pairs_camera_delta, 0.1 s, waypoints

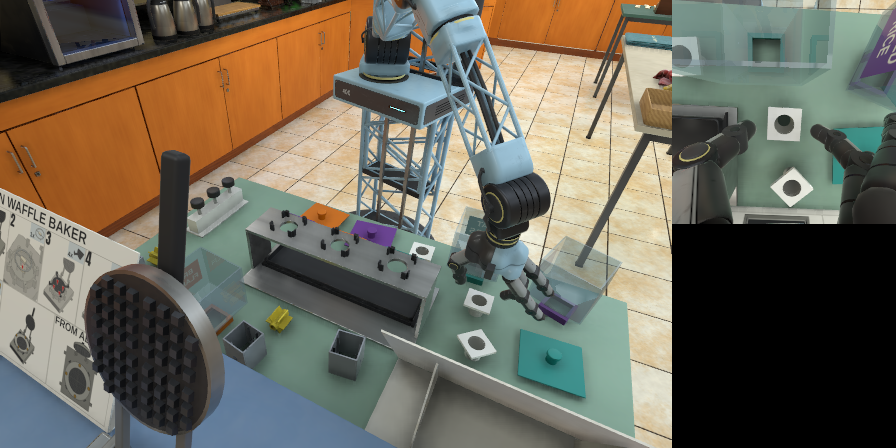R 329 136 887, 10 64 76, 88 30 -36, 74, tips 0 -50 176, 30 125 157, 0 47 178, -30 118 163. Camera 732, 2 -79 -61

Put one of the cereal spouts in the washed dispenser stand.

position x=-1 y=+29 z=+20 rotation rx=-0.2 ry=+0.0 rz=+0.0 grip=-4 thumb thumb_x=+0 thumb_y=+2 thumb_z=+0 index index_x=+0 index_y=+0 index_z=+0 middle middle_x=+0 middle_y=-2 middle_z=+0 ring ring_x=+0 ring_y=+6 ring_z=-6
